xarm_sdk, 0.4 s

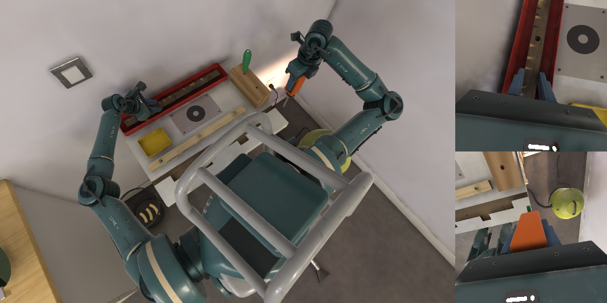R 306 -440 199, 0 0 -100, -2 -100 0, 42. L 621 -16 29, 11 -63 -77, -99 1 -15, 28. Base. Camera 43 95 884, 27 -25 -93, -60 -80 4
right.set_servo_cartesian([306.1, -440.1, 199.1, -179.9, -0.1, -0.9])
right.set_gripper_position(323)
left.set_servo_cartesian([621.1, -16.3, 28.5, -168.6, -38.6, -97.6])
left.set_gripper_position(219)
base.move(0.0, 0.0, 0.0)

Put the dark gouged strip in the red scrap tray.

right.set_servo_cartesian([305.9, -439.8, 200.3, -179.9, -0.1, -0.9])
right.set_gripper_position(246)
left.set_servo_cartesian([621.1, -16.2, 28.6, -168.6, -38.6, -97.6])
left.set_gripper_position(335)
base.move(-0.1, 0.1, 0.0)
